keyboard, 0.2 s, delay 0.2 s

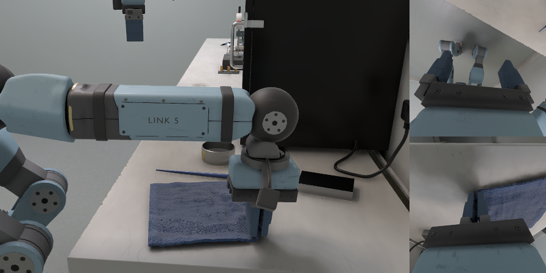R 83 351 563, -6 100 -1, -99 -6 -10, 5. L -171 130 1067, 0 100 0, 16 0 -99, 94. Camera 377, 0 35 94, 100 -1 0

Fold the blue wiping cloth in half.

R> a21 r18 s3 i1 l6
